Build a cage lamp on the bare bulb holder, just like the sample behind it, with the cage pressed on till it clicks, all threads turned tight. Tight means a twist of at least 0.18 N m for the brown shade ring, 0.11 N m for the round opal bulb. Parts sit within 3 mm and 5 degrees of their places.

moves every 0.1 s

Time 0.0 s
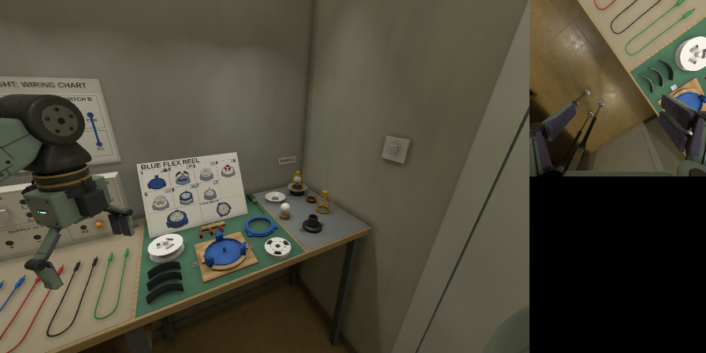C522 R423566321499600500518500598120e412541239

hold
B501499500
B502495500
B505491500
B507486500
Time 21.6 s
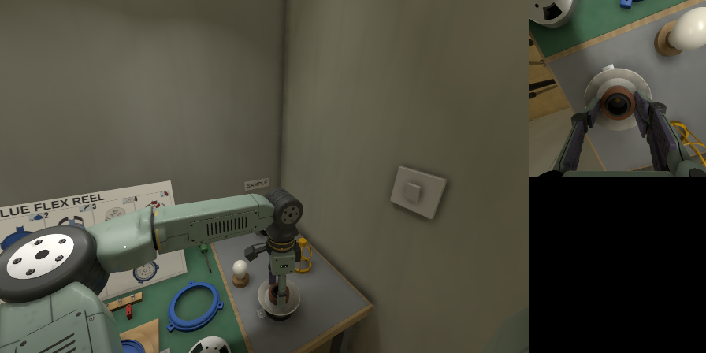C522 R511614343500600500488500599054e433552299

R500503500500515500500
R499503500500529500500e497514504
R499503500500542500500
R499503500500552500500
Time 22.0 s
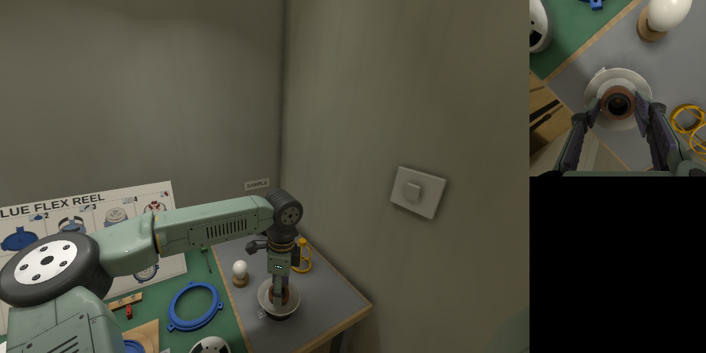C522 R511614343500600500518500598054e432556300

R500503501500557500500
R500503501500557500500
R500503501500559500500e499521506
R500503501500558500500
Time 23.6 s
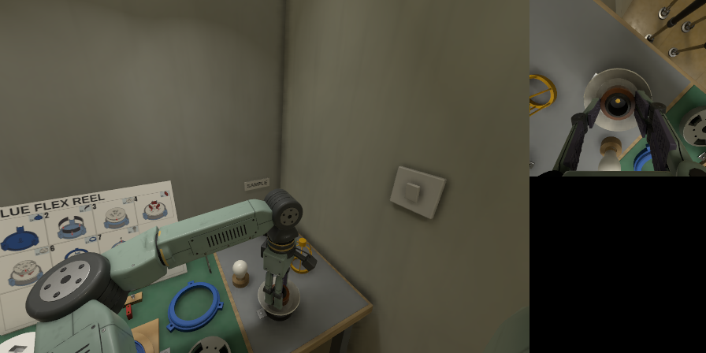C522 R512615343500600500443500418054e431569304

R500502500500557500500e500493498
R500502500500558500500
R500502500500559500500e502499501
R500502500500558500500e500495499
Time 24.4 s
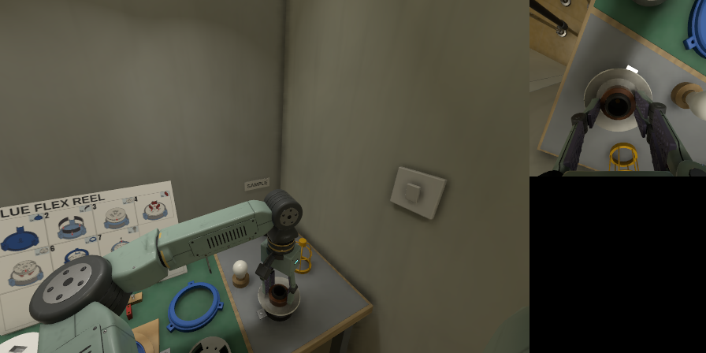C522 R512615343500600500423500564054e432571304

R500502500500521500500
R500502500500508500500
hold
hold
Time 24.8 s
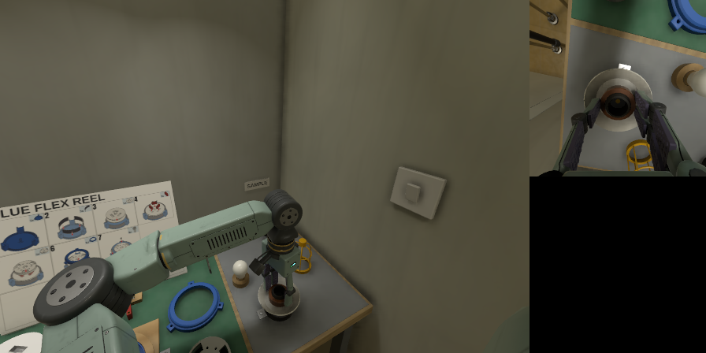C522 R512615343500600500437500578054e432572305

R500502500500500500510
hold
hold
hold
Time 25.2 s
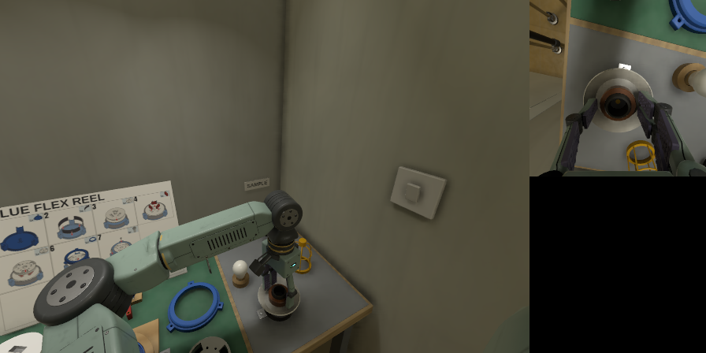C522 R512616343500600500437500578064e432572305

hold
hold
R500499500500492500500
R500498500500477500500
R500498500500462500500
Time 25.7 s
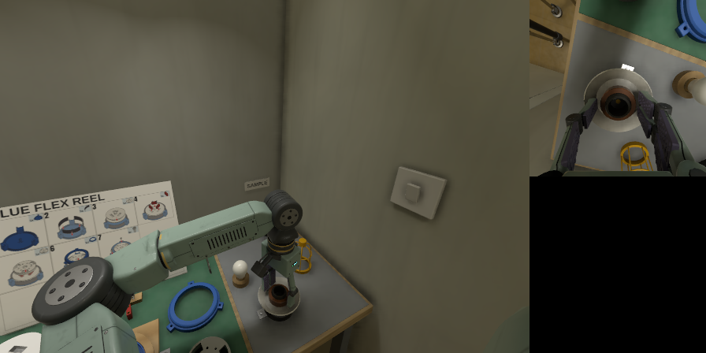C522 R512615343500600500425500567064e431571304

R500499500500450500500
R499500500500443500500
R500500500500441500500
R500499500500442500500
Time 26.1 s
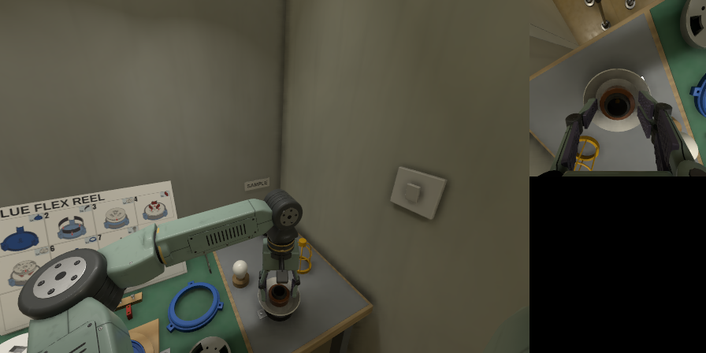C522 R511615343500600500400500491064e431565303

R500499500500442500500
R500499500500441500500
R500500500500441500500
R500500501500442500500
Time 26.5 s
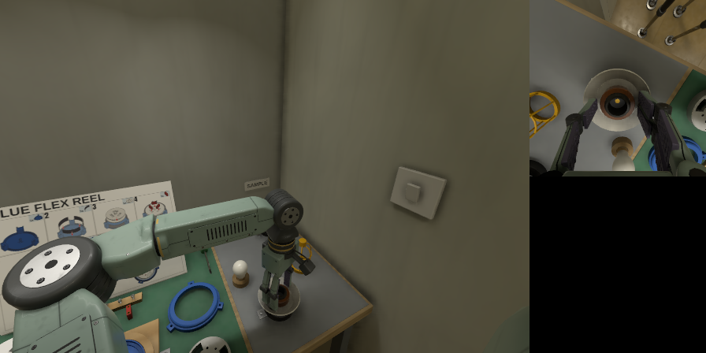C522 R512615343500600500444500417064e432557301

R500500500500442500500e502488496
R500499500500441500500e500498499
R500499500500440500500e499502500
R500500500500442500500e498503500
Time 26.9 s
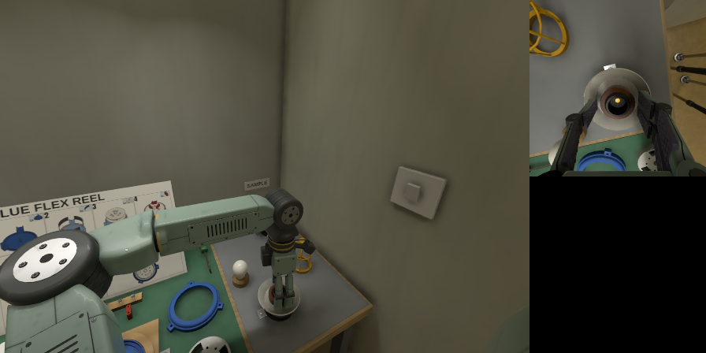C522 R512614343500600499530500405064e433554300

R500500500501443500500e500497498
R500500500501441500500e500501500
R500499500500441500500
R500500500500442500500e500501501
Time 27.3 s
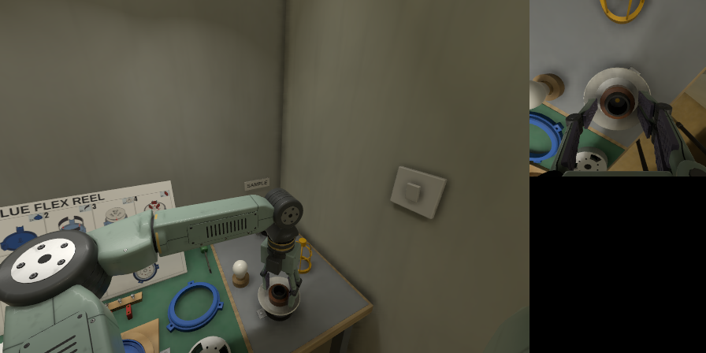C522 R512614343500600500593500463064e432553299

R500500500500442500500e500502501
R500501500500447500500e499504501
R500501500500454500500e500505502
R500501500500470500486
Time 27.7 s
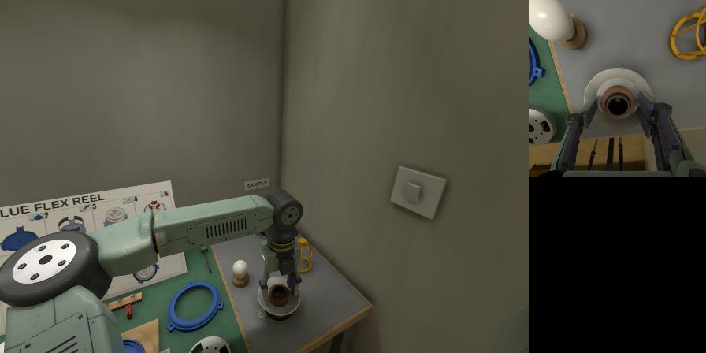C522 R512614343500600500592500540064e432555300

R500501500500486500500
hold
hold
hold
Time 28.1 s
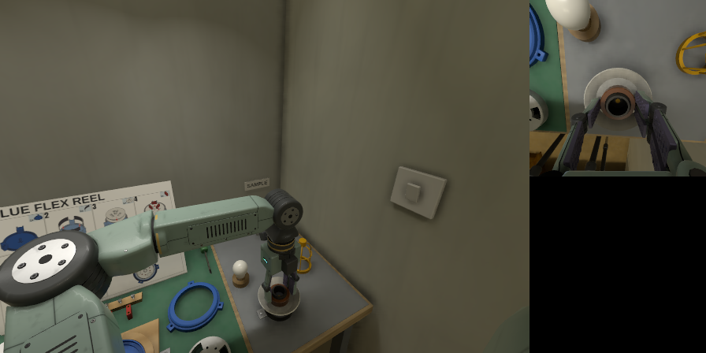C522 R511615343500600500586500551055e432554300

hold
R500500500500509500494
R500500500500524500500
R500500500500539500500
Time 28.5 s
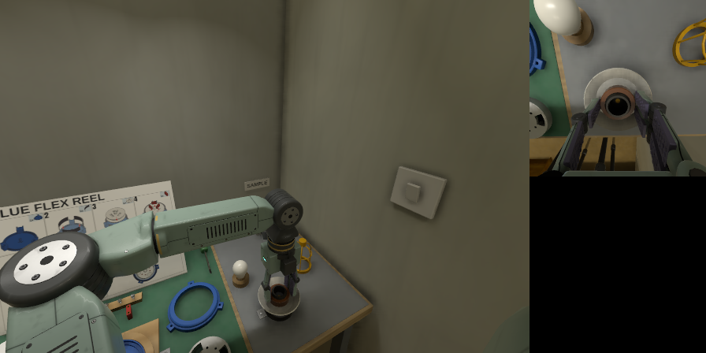C522 R511615343500600500593500536054e432556300

R500500500500550500500
R500500500500556500500e499519506
R500500500500558500500
R500500500500559500500
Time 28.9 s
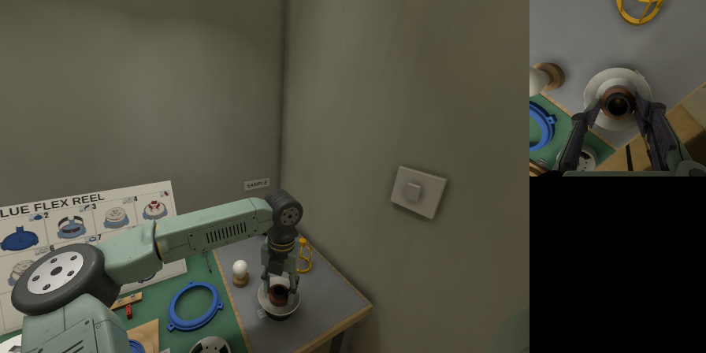C522 R511615343500600500590500457054e431563302

R500500500500558500500
R500500500499558500500
R500500500499558500500e501500501
R500500500500559500500
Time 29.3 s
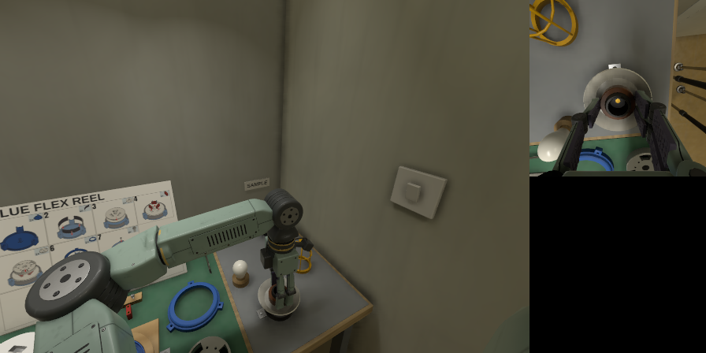C522 R511615343500600500524500403054e432567304

R500500500500559500500
R500500500499558500500e501497500
R500500500500559500500
R500500500500558500500e501502501
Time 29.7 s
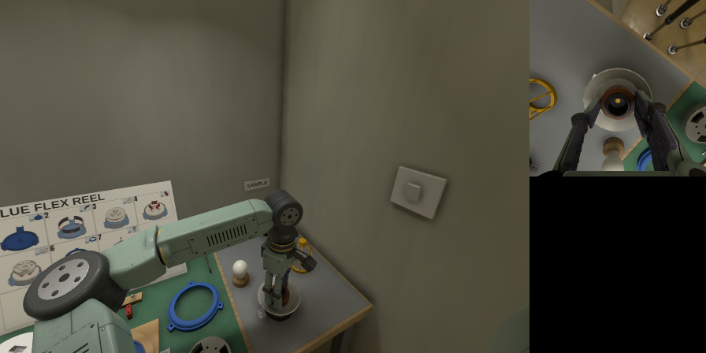C522 R511615343500600500439500421054e431568304

R500500500499558500500e500495499
R500500500500559500500
R500500500500559500500e499506501
R500500500500560500500e500496499
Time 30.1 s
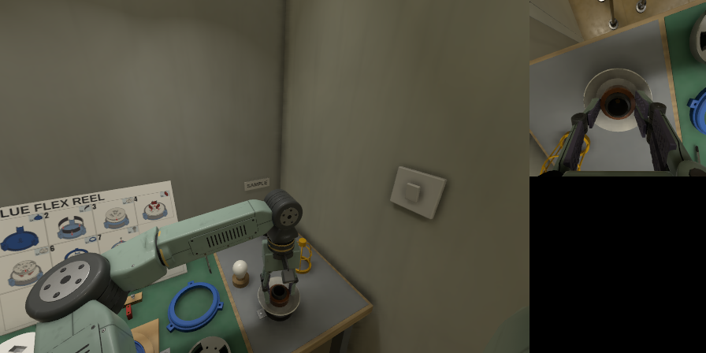C522 R511615343500600500401500485054e431569304

R500500500500560500500
R500500500500553500500
R500500500500544500500
R500500500500530500500
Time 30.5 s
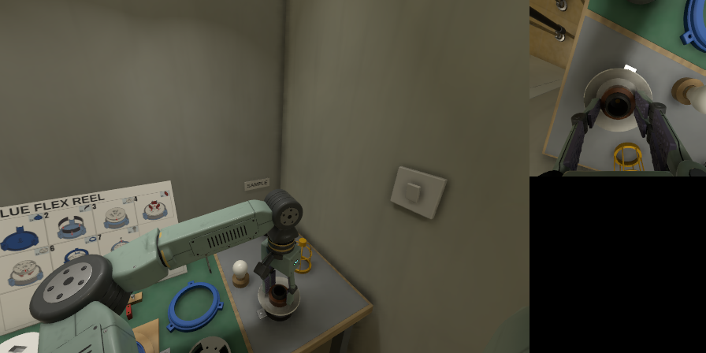C522 R512615343500600500428500569054e432570304

R500500500500514500500
hold
hold
R500500500500500500510
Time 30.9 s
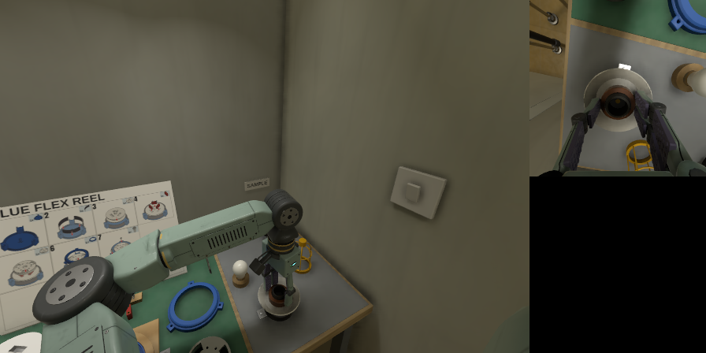C522 R512615343500600500437500578054e432571305

hold
hold
hold
R500500500500498500500
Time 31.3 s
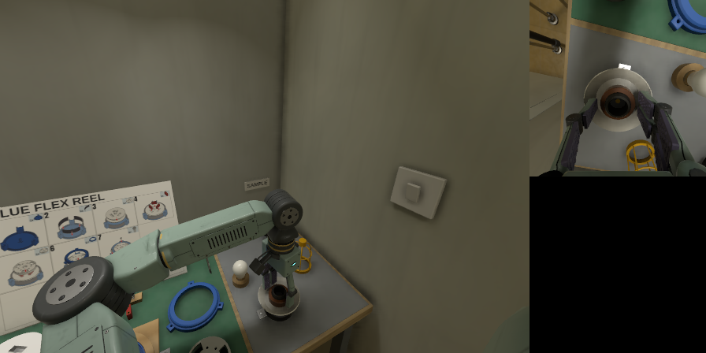C522 R512615343500600500437500578064e432571305

R500499500500485500500
R500499500500469500500
R500499500500455500500
R500499500500446500500
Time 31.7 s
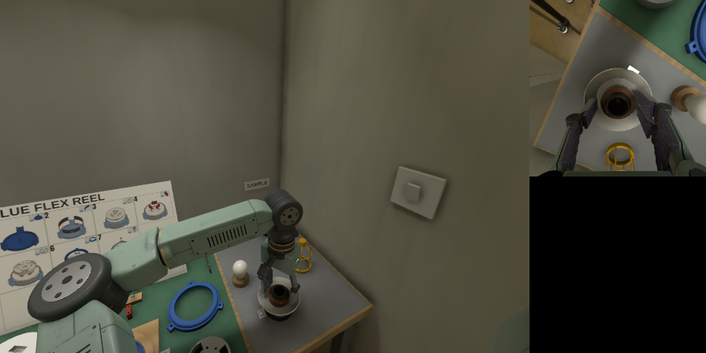C522 R512615343500600500416500554064e432568304

R500499500500441500500
R500500500500441500500
R500500500500442500500
R500500500500442500500
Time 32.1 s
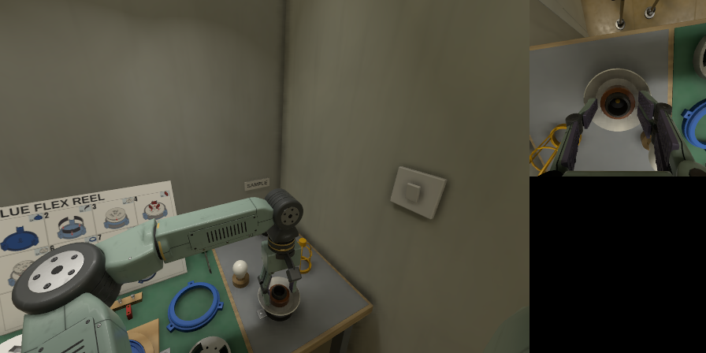C522 R512615343500600500409500458064e432561302

R500500500500442500500e502479493
R500500500500442500500
R499499500500443500500e500495498
R499499500500442500500
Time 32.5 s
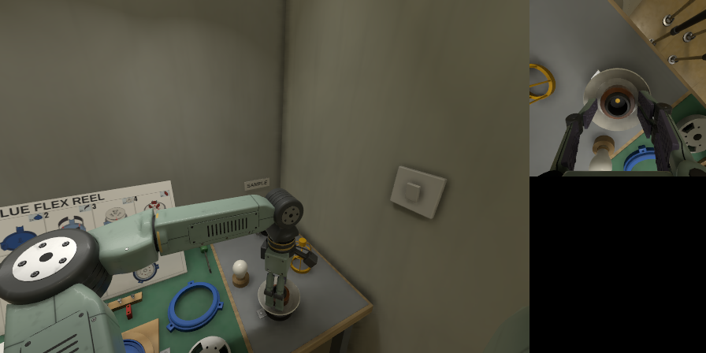C522 R511614343500600500464500407064e432554300

R500500501501441500500e499502500
R501500500501441500500e500503501
R501500500500442500500e499501500
R499500500500441500500e500500500
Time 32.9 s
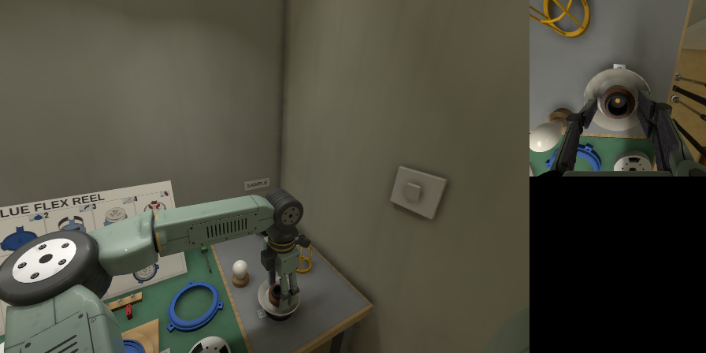C522 R512614343500600500558500419064e432554300

R500500500500440500500e500497499
R500500500500442500500e500500500
R500500500500443500500e501497499
R500501500500444500500e500503501
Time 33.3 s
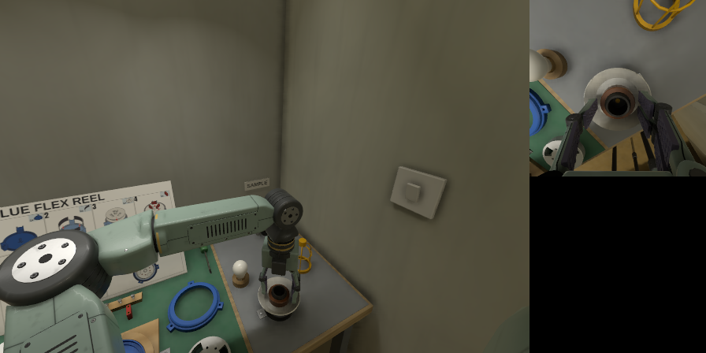C522 R512614343500600500600500495064e432553299

R500501500500450500500e499504501
R500501500500462500486
R500501500500478500500
hold
